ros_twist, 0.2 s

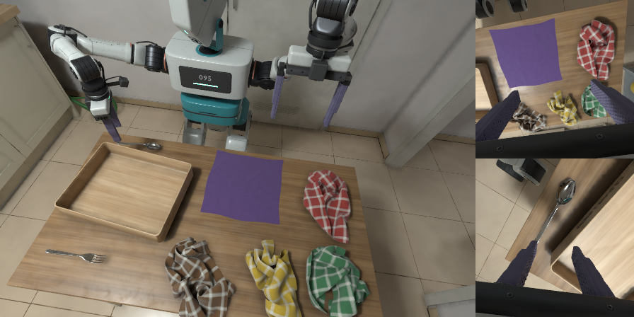R 383 -282 118, 0 0 -100, 90 43 0, 63. L 433 331 368, 15 0 -99, 0 100 0, 128. Base. Camera 921 218 800, -59 -5 -80, -16 99 6

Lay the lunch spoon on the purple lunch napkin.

right_twist: {linear: {x: -0.059, y: 0.058, z: -0.013}, angular: {x: -0.03, y: -0.01, z: -0.63}}
right_gripper: {position: 0.057}
left_twist: {linear: {x: 0.000, y: 0.000, z: 0.000}, angular: {x: 0.00, y: 0.00, z: 0.00}}
left_gripper: {position: 0.128}
cmd_vel: {linear: {x: 0.000, y: 0.000}, angular: {z: 0.00}}
